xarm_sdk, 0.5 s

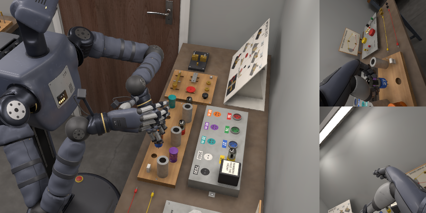R 498 -91 385, 33 93 -14, 92 -28 29, 96, tips 15 -12 123, 21 106 124, 4 106 125, -13 107 122, -28 104 102. L 470 48 83, 30 20 -93, -56 83 0, 22, tips 15 -28 124, 24 -64 126, 6 -65 125, -9 -40 60, -21 -40 54. Base. Camera 790 -815 1072, -25 70 -67, 94 34 0
right.set_servo_cartesian([497.9, -91.1, 385.3, 115.9, -71.4, 135.9])
right.set_gripper_position(850)
right.move_thumb(15.0, -12.0, 123.1)
right.move_index(21.1, 105.6, 124.2)
right.move_middle(4.0, 106.3, 125.3)
right.move_ring(-12.5, 106.7, 121.6)
right.move_little(-28.1, 104.4, 102.2)
left.set_servo_cartesian([469.8, 48.2, 83.0, -179.9, 21.2, -146.0])
left.set_gripper_position(195)
left.move_thumb(14.9, -27.8, 124.3)
left.move_index(23.7, -64.1, 125.5)
left.move_middle(6.3, -65.5, 125.0)
left.move_ring(-9.5, -40.3, 60.0)
left.move_little(-20.8, -39.5, 54.4)
base.move(0.0, 0.0, 0.0)

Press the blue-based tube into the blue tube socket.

right.set_servo_cartesian([498.0, -90.6, 385.3, 116.0, -71.4, 135.8])
left.set_servo_cartesian([572.4, 96.2, 102.7, -180.1, 20.4, -151.2])
left.set_gripper_position(67)
left.move_thumb(16.9, -48.1, 117.9)
left.move_index(22.0, -52.7, 122.2)
left.move_middle(6.0, -56.0, 121.2)
left.move_ring(-9.9, -40.7, 56.9)
left.move_little(-20.8, -40.0, 52.4)
